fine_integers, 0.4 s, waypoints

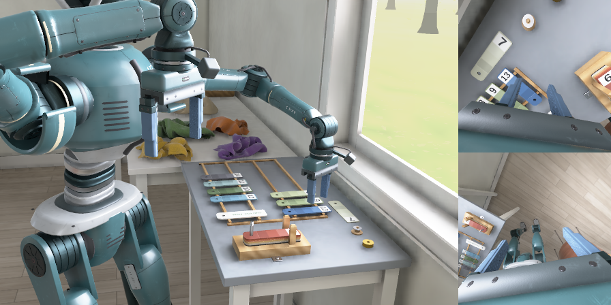R 376 -179 412, 0 0 -100, 0 -100 0, 110. L 410 443 87, 1 0 -100, -24 -97 0, 52. Base. Camera 869 -810 668, -49 81 -33, 85 53 3
37642,-17893,41209,-31405,0,-12,11000,40964,44340,8655,-31159,3861,-98,5201,0,0,0

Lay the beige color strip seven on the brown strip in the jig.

37649,-17887,41205,-31409,0,-7,11000,43184,54168,4888,-29320,11040,-102,5201,-14,-1,3
